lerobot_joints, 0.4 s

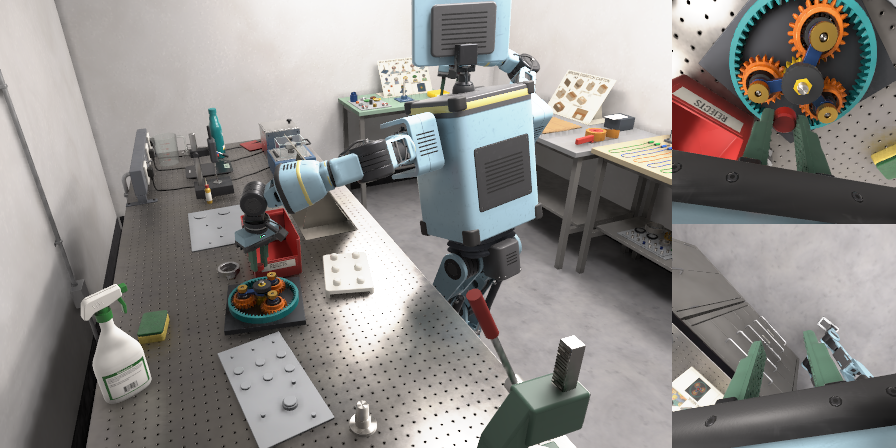R joints 130 54 -77 118 -69 109 112, 367 -250 365, 19 -1 -98, -69 -72 -12, 41. L joints 82 132 -94 78 -66 69 -47, 2 789 125, 12 2 -99, -20 98 0, 23. Torso joints 494. Base. Camera -1103 1192 833, 76 -45 -46, -53 -84 -5
{"right_j1.pos": 130.4, "right_j2.pos": 54.2, "right_j3.pos": -77.5, "right_j4.pos": 117.6, "right_j5.pos": -68.9, "right_j6.pos": 108.6, "right_j7.pos": 112.1, "right_grip.pos": 38, "left_j1.pos": 81.9, "left_j2.pos": 132.1, "left_j3.pos": -93.8, "left_j4.pos": 78.4, "left_j5.pos": -65.9, "left_j6.pos": 69.1, "left_j7.pos": -46.8, "left_grip.pos": 21, "t1.pos": 494.0, "forward.pos": 0.0, "left.pos": 0.0, "turn_left.pos": 0.0}

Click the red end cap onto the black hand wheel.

{"right_j1.pos": 130.4, "right_j2.pos": 54.1, "right_j3.pos": -77.5, "right_j4.pos": 117.6, "right_j5.pos": -68.9, "right_j6.pos": 108.6, "right_j7.pos": 112.1, "right_grip.pos": 38, "left_j1.pos": 84.1, "left_j2.pos": 131.7, "left_j3.pos": -97.6, "left_j4.pos": 74.6, "left_j5.pos": -65.5, "left_j6.pos": 68.1, "left_j7.pos": -51.1, "left_grip.pos": 12, "t1.pos": 494.1, "forward.pos": 0.1, "left.pos": -0.1, "turn_left.pos": 0.0}
